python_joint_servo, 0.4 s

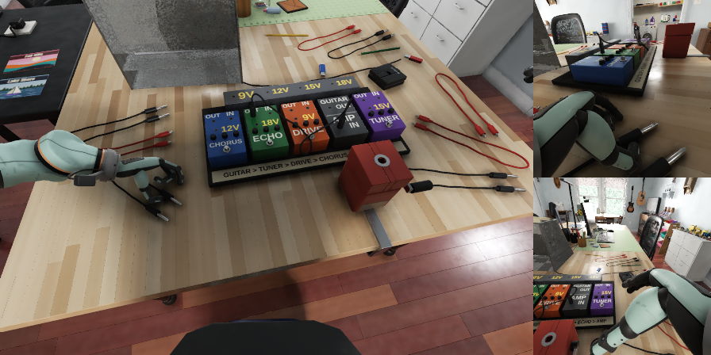R joints 97 131 -80 124 -67 44 -154, 440 -372 270, 18 62 -76, 96 -27 0, 81, tips 13 -10 103, 18 89 104, 3 90 105. L joints 74 81 -88 104 -37 37 133, 457 200 5, -41 -49 -77, -77 64 0, 25, tips 13 -13 97, 14 -65 98, 5 -37 60. Torso joints 164. Base. Head -1 44. Camera 191 -2 473, 54 -2 -84, -2 -100 1
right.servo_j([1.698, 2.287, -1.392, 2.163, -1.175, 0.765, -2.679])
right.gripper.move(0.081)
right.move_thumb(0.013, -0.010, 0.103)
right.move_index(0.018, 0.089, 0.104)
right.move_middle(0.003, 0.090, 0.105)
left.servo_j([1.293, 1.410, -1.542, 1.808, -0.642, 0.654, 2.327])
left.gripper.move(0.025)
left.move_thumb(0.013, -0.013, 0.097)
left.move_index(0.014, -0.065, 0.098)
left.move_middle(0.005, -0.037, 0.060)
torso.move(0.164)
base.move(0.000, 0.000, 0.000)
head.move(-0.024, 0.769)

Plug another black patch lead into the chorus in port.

left.servo_j([1.290, 1.398, -1.544, 1.809, -0.642, 0.638, 2.333])
left.gripper.move(0.028)
left.move_thumb(0.012, -0.010, 0.090)
left.move_index(0.013, -0.067, 0.092)
left.move_middle(0.005, -0.037, 0.062)
